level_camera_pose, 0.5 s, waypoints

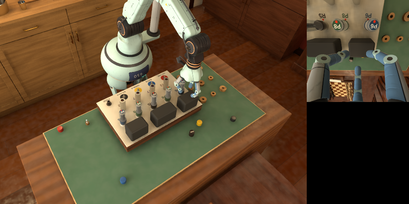R 179 806 749, -1 100 -1, 100 1 8, 48, tips 0 -32 146, 28 16 147, -28 16 147. Base. Camera 999, 2 77 64, 100 -3 0
R545702437499600499600501508048t500500500i500500500m500500500 B500500500

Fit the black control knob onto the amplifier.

R589719432501600498600500507048t500501500
